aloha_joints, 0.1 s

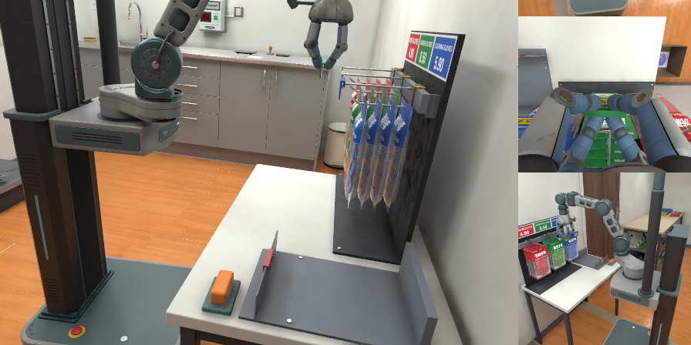R joints 37 -51 21 67 -1 92 -23, 590 9 399, 0 0 -100, 77 64 0, 16, tips 0 -19 156, 18 0 157, 0 15 156, -14 0 156. Torso joints 574. Base. Camera 525 -979 489, -8 92 -38, 99 11 7
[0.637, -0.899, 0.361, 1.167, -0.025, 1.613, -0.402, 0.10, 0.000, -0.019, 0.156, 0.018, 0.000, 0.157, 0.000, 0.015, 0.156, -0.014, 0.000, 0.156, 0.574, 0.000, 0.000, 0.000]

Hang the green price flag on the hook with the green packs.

[0.620, -0.895, 0.379, 1.126, 0.001, 1.634, -0.414, 0.00, 0.000, -0.012, 0.153, 0.002, 0.002, 0.149, 0.001, 0.004, 0.151, 0.000, 0.002, 0.149, 0.574, 0.000, 0.000, 0.000]
